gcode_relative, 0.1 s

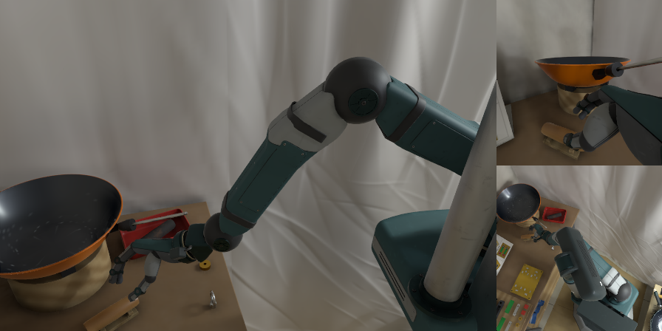R 121 702 858, -40 58 -71, 73 67 13, 40, tips 15 19 124, 24 75 126, 6 74 126. Base. Camera -425 505 1468, 85 -8 -52, -9 -100 1

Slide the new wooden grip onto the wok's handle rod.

G91 G1 X-2.3 Y3.6 Z-7.5 A-0.4 B0.3 C0.6 S40.1
